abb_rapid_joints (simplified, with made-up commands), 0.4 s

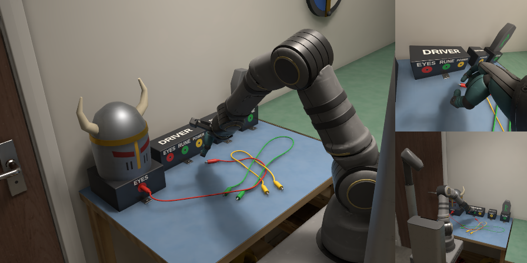R joints -35 22 -40 120 -55 3 118, 546 -27 73, 35 28 -89, 62 -78 0, 13, tips 14 22 90, 14 58 92, 5 37 62. Torso joints 540. Base. Camera -240 670 655, 68 -59 -44, -68 -73 -7
MoveAbsJ [-35.5,21.9,-39.8,119.7,-54.9,2.9,117.5], v10, fine, tool0;
g_MoveTo 12.7;
Set_thumb [14.2,21.8,90.3];
Set_index [14.1,57.6,91.6];
Set_middle [5.0,36.5,62.2];
Set_torso [540.1];
Set_base [0.0,0.0,0.0];

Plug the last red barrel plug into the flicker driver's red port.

MoveAbsJ [-10.4,31.7,-36.4,113.9,-70.1,-29.5,113.0], v300, fine, tool0;
Set_thumb [14.2,21.1,90.1];
Set_index [14.1,57.8,91.9];
Set_middle [5.0,36.1,62.3];
Set_torso [538.7];
Set_base [0.0,-0.1,0.0];
